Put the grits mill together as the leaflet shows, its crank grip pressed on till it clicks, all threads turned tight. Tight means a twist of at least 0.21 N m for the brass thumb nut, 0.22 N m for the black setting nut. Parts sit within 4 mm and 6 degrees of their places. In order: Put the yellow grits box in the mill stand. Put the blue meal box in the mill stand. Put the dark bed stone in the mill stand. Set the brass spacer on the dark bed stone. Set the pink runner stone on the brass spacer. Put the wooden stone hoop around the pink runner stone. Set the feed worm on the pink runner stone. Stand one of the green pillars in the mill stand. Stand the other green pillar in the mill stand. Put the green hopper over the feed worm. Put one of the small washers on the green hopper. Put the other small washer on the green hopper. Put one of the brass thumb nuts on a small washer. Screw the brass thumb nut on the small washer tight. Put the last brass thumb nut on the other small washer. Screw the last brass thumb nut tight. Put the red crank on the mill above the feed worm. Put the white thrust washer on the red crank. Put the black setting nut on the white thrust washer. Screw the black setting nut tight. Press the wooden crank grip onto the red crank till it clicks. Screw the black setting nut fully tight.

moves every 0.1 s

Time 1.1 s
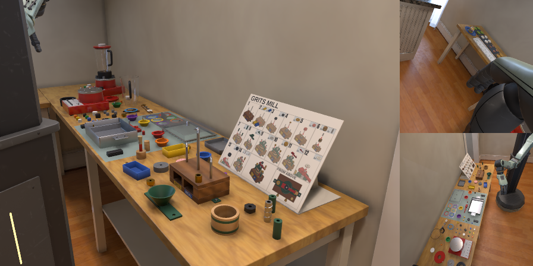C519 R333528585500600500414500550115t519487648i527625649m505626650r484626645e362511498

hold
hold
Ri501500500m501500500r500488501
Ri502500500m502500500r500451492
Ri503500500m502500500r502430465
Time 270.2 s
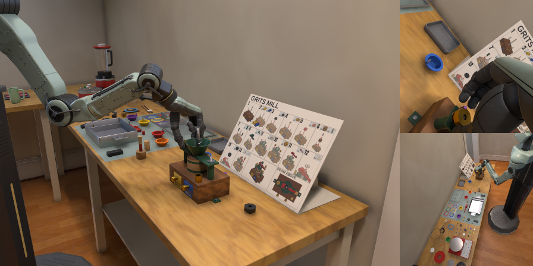C519 R490602525513598484576500565038t519527649i531583649m508584650r487549580e385576531

R494499498501497501500
R498500498502494503500t501501500
R501500497502491504500t498498501
R502500497503488504500t498497501
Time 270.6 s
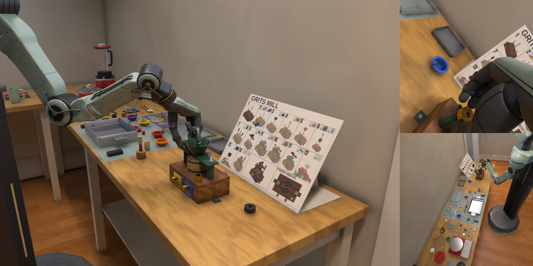C519 R488602525511599487570501571034t521531648i531583649m508584650r487549580e387575529

R502499498504486505500t498498500
R501498498504486506500
R501498497504486505500
R501499498504487505500
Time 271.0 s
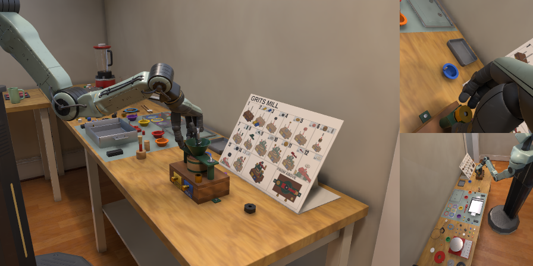C519 R489602524506600495553501585036t519529649i531583649m508584650r487549580e396568524

R501499499503489504500
R501499499503491503500
R501500499502493503500
R501500499501495502500
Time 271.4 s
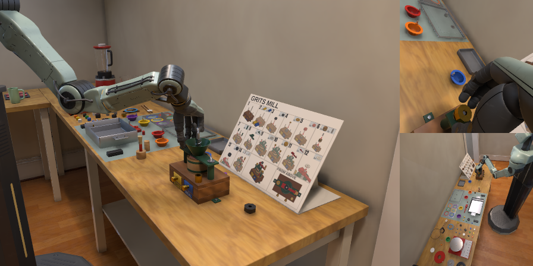C519 R489602523500600499540500592036t519529649i531583649m508584650r487549580e402562521

hold
hold
hold
hold
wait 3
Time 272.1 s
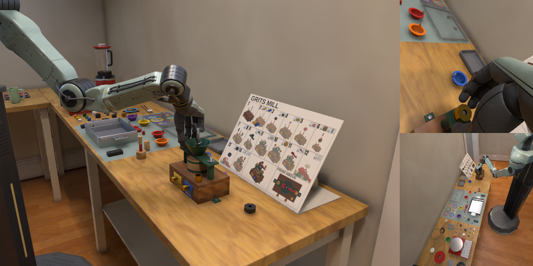C519 R489602523500600500538500592036t519529649i531583649m508584650r487549580e403561520

R499500500t500503500i500498500m500496500
Rt500505500i500497500m500495500
Ri500497500m500495500
Rt500504500i500497500m500495500
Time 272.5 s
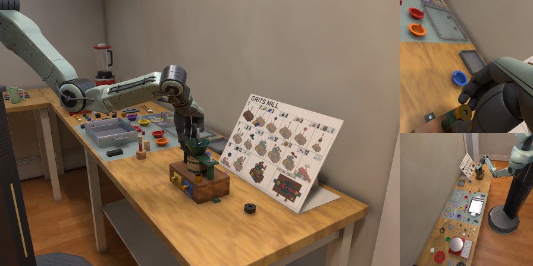C519 R489602523500600500538500592027t520533649i531580650m508579650r487549580e403561520

R500499500500501500500t500504500i500497500m500495500
Ri500497500m500494500
R500500500t500499500i500496501m500494500
Rm500499500
Ri500495500m500500499
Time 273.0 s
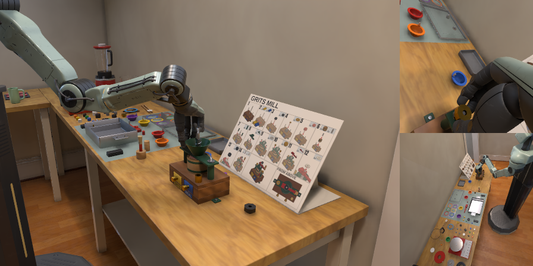C519 R489601524500600500539500592023t520533649i531576651m509574651r487549580e402561520

R499500499500502500500t500508499i500497499m499495498
R499500499500507500500t501519495i499492497m499489496r500500497
R500500499500512500500t502525492i498489495m499486494r500500496
R500500500500514500500t503522493i498489496m499487495
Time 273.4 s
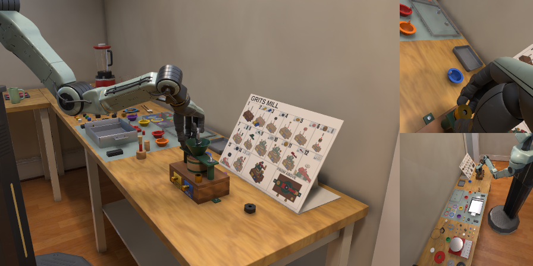C519 R489602523500600500550500586018t518537648i531575649m508573650r487549576e400564521

R500499500500515500500t504523493r500500497
R500499500500515499500t506525491i498488496m499485493r500500497
R500499500500515499500t507528490i498487496m499483493r500500497
R500499500500515500500t508530489i497486495m500483492r500501497
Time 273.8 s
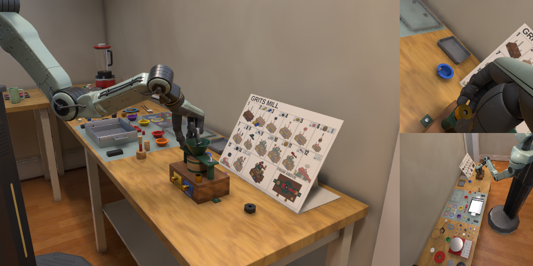C519 R489602523500600500568500573018t516537648i531574649m507573650r487549573e394569523

R501499500500515500500r500501497
R500499500500516500500r500501497
R500499500500516500500
R500500500500515500500t510530489r500501498
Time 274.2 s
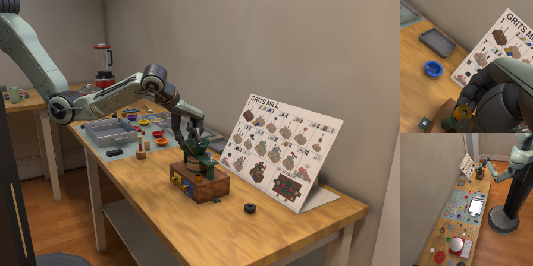C519 R489602523500600501583500556018t515537648i530573649m510574650r486550569e390572526

R500500499499515500500
R500500499499516500500
R500499500500516500500t511530489i498488496m497482492r500501499
R500499500500515500500
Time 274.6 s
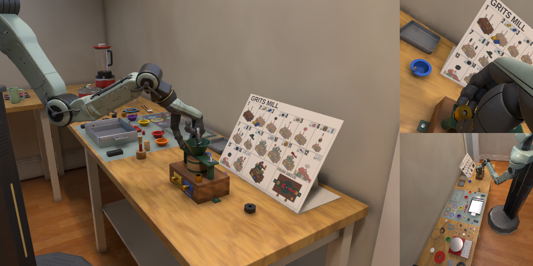C519 R489602523500600500593500536018t514537648i531573649m508574650r486551568e386576529

R500500499500514500500t513531489m498481491
R500500500500510500500
Rt514530488i497487495m500485492
R500500501500502500500
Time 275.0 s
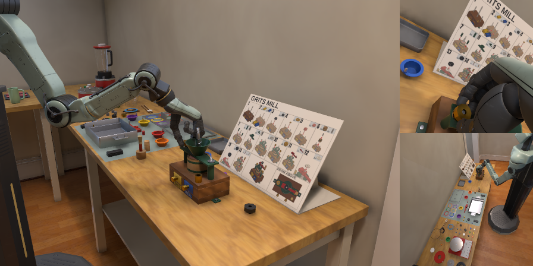C519 R489602523500600500597500525016t514537648i531573649m508571650r486552568e384577531

hold
hold
Rt512523493i497490497m499489495
R500499501499500500500t504508498i499497499m500496498
Rt500499500i500501500m501500500
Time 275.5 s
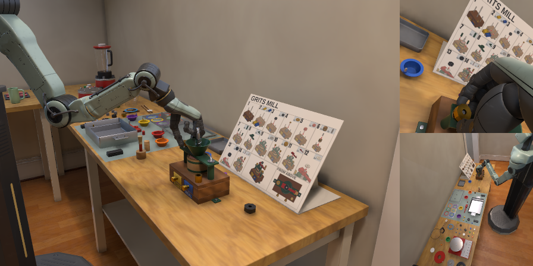C519 R489602523500600500597500525018t514536648i531574649m508572650r486552568e384577531

R500500501500500500500m501500500
R499500501500499500500i500501500m500500499
R499500501500497500500t501500500i500501500m500501500
R499500501500491500500t501498500i500503500m500503500
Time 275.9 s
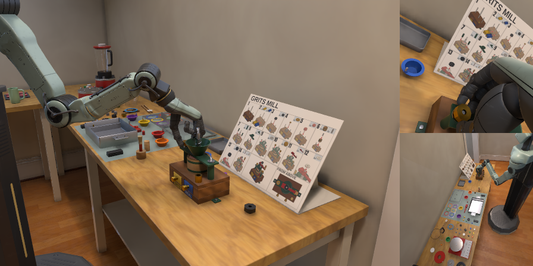C519 R489602523501600500596500529022t514534648i532576650m508574650r486552568e384577531

R499499501500484501500t502494500i500507500m500509500r500499503
R500500500500480501500t505493500i499507500m499511499r500499506
R500500500501480500500t504497500i499504500r500499506
R500500500501480500500m500502500r500499506
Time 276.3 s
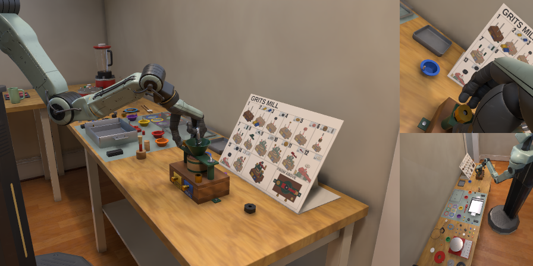C519 R489602524500600500583500555037t518528648i531583650m508585649r487550574e389574527

R500499499500480500500t501501501r500499505
R500499500500481500500m501498501r500498505
R500500500500481500500
R500500500500480500500m500499500
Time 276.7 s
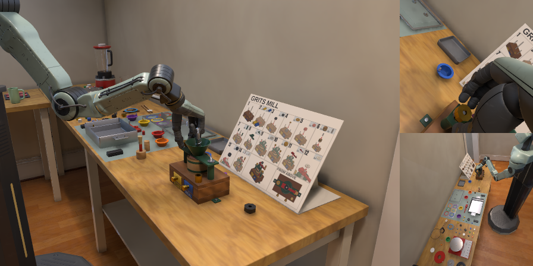C519 R489602523500600500563500578035t519529649i531583650m509583650r487548579e395568523

R499500500500480500500
R499499500500481500500
R500499500501482501500t501503500m500498500
R500499499500489501500t501506499i500497500m500495500
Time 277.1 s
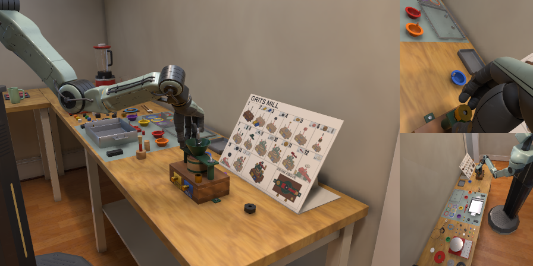C519 R489601523500600500539500592032t519531649i531583650m508581650r487548579e402562521

R500500500500497500500
Rt500505500i500496500m500495500
Rt500499500i500496500m500495500
R500499500500501500500t500498500m500495500
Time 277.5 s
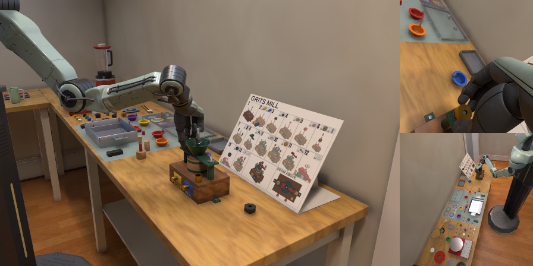C519 R489601523500600500539500592024t519533649i531578650m508576650r487548579e402561520

R500500500i500496501m500500499
Ri500496500m500501499
Ri500495500
R500499499500501500500t500501500i500499499
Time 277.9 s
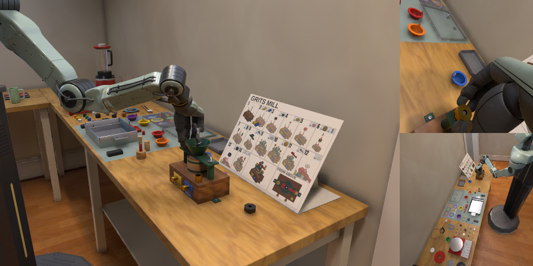C519 R489601523500600500539500592025t519532648i531575650m508577649r487548579e402561520

R500500500500502500500t501512497i499494498m499494498r500501499
R500500500500506500500t502523493i498488496m499489496r500500496
R500499500500510500500t503525492i498486495m499488495
R500499499500513500500t502519495i498490497m500491497r500500496
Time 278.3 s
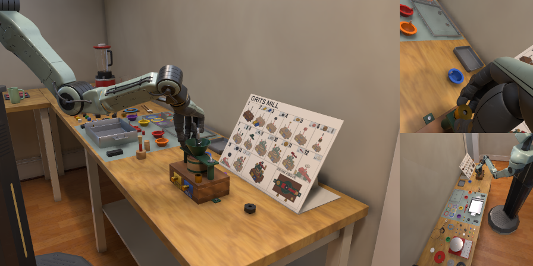C519 R489602523500600500549500587019t519536648i531573649m508574649r487548576e400563521

R500499499500513500500t503519495i498490497r500500497
R500499500500513500500r500500497
R500500500500514499500t505520494i498488496m499490496r500501497
R501499500500514499500t506523493i498487496m499488495r500501497
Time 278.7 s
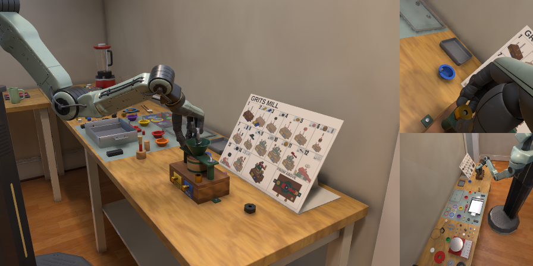C519 R489602523500600501566499575017t516537648i532572650m508574649r487549572e395568523

R501499499499513500500t508526491i497486495m499487494r500501497
R501499499499513500500t509527490m500487494r500501497
R501499499500514500500
R501499499500514500500t511527491i496486495r500501498
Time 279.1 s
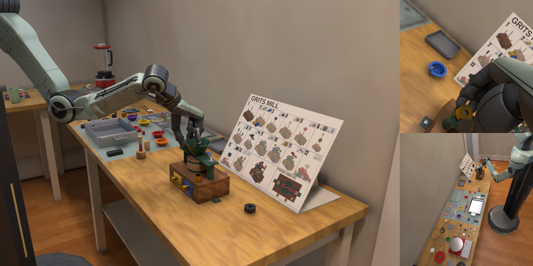C519 R489602524500600501579500561016t513538647i532571649m508574649r486550568e391572525

R501499499499514500500
R502499499499514500500t514526491m499486494r500501499
R502499498500514499500t516527491
R502499498500515499500
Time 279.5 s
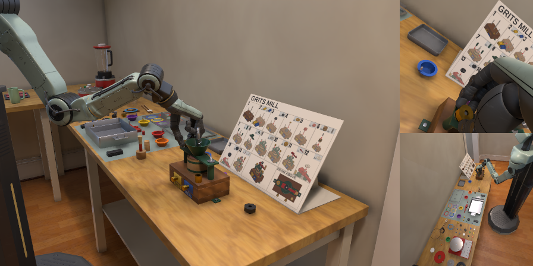C519 R489602524500600501589500545016t512538647i532570649m507575649r486551567e387574528

R502499498499515500500t517527490
R502499498499515500500
R502499497499514500500
R502499497500509500500t518528490
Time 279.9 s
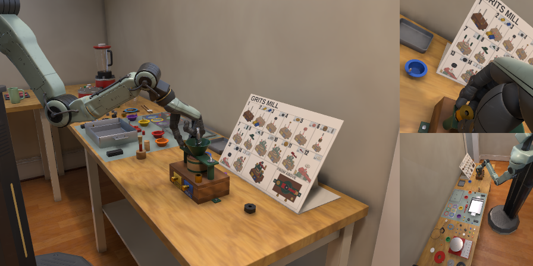C519 R489602524500600501596500527016t513538647i532570649m507575649r486551567e384577530

R502499497500505500500
hold
Rt519528489m500485493
R502499497499502499500
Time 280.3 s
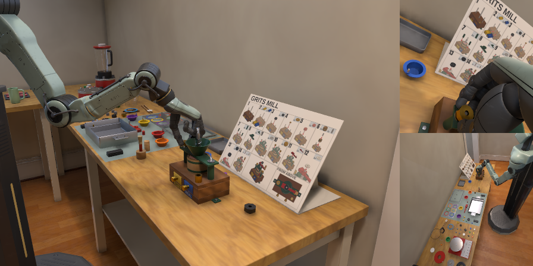C519 R489602524500600501597500526016t514537647i532570649m508575649r486551567e384577531

hold
Rt520529489
R500500499500500500500
hold
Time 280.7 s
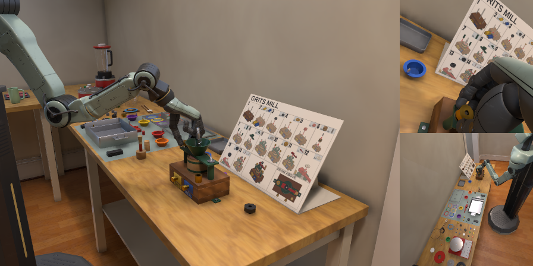C519 R488602524500600501596499527017t515537647i532570649m508575649r486551567e384577531

Rt520529489i496486494m499484493
hold
R500500500500500500500
hold
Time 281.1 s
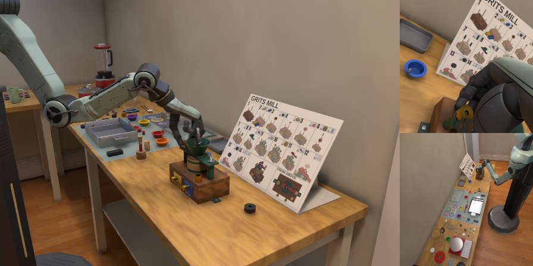C519 R488602524500600501596499529017t516537648i532570649m508575649r486551567e384577531

hold
hold
Rt516528490
R500500499500503500500t510513497i498494498m499492497
R502499498500505500500t501500500i500501500m500499500
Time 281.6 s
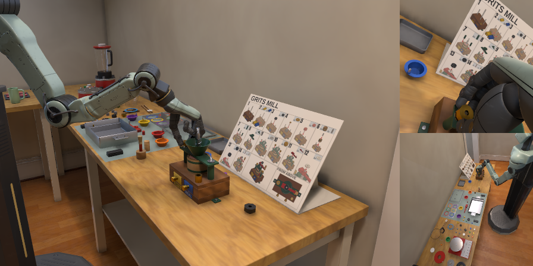C519 R489602524500600501596500528018t515536648i532571649m508576649r486551567e384577531

R502499497t501499500m500501500
R502499497499503500500t501500500i500501500
Rt501501500i499500500m500501500
Rt500500499i499500499m500502500
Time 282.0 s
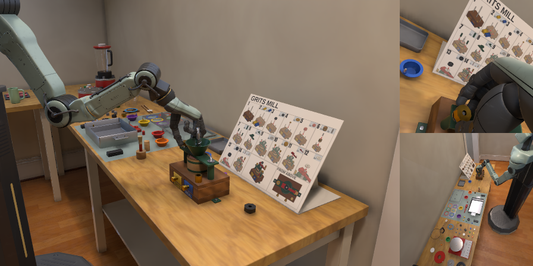C519 R489601523500600500597500524023t515534648i532574650m508577649r486551567e384577531

R499500500t501497499i499505499m500506500r500499501
Rt503492500i500512499m500509500r500498506
Ri499512500m500506500r500499507
Rt502497501i499506501r500500508
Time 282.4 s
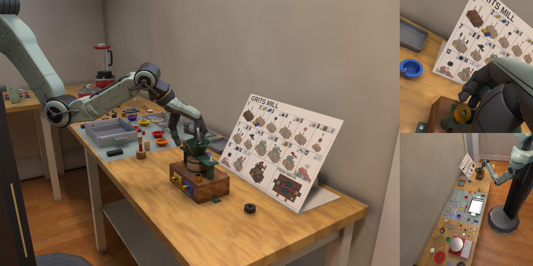C519 R489601523500600500597500524039t518527648i531586649m508585649r487550573e384577531

Rt501500501r500499506
Rr500499505
R499493502i500499500r500499503
R498483504t501500500m500501500
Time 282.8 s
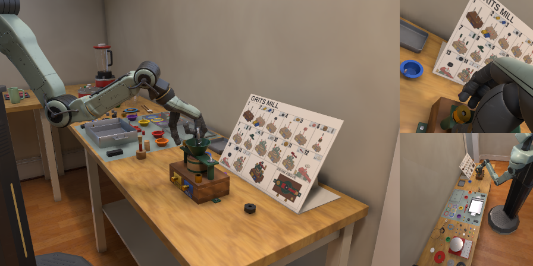C519 R489599524500600500597500524039t519527649i531585650m508585649r487549579e384577531

R492484516500499500500i500501500
R483494532500497500500i500501500
R477503544500496500500t500499500
R476505548500497500500
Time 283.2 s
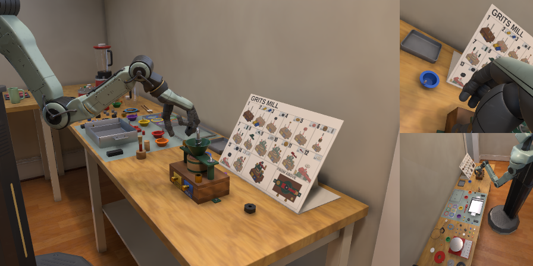C519 R481597538501600500596499528040t519527649i531586650m508586649r487548580e380580536

R476505548500497501500
R476506547501496501500
R476506547501496500500
R475506548501496500500
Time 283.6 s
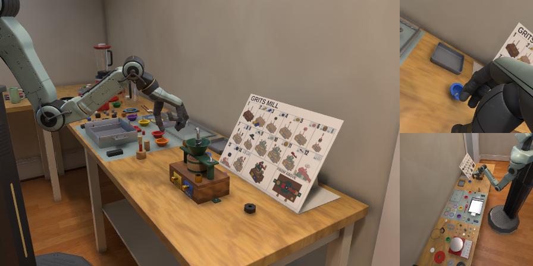C519 R470600559501600500594499533040t519526649i531586650m508586649r487548580e370585543

R475505548500497501500
R475505548500497501500
R476506547501496500500
R476506547501496500500
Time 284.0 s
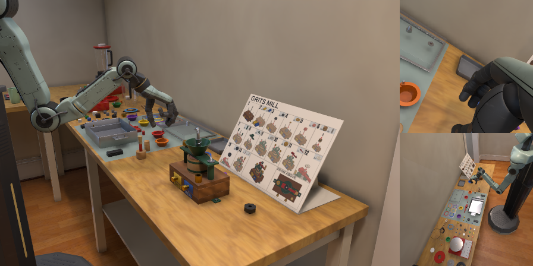C519 R459602580500600500593500538040t519526649i531586650m508586649r487548580e361587549

R476505547501496501500
R475505548500496501500
R476506547500497500500
R476506547501497500500
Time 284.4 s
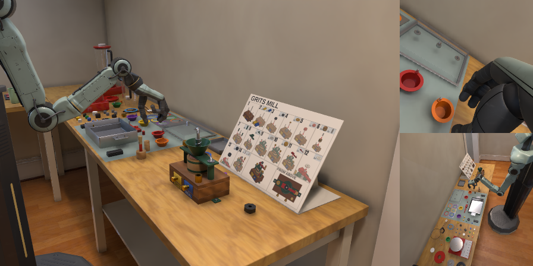C519 R448604601500600499591500542040t519526649i531586650m508586649r487548580e355588552

R475505547501496500500
R475505548501496500500
R476505548501496500500
R476505548500496501500
